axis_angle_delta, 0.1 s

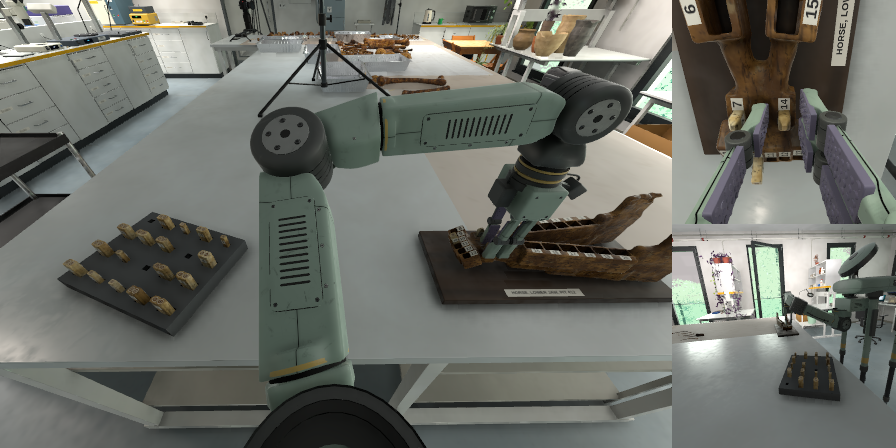R 559 -306 100, -1 0 -100, -100 0 1, 26. Base. Head -1 43. Camera 239 -1 451, 73 -1 -68, -1 -100 0

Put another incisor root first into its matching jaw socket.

position: 0.0 0.0 0.2
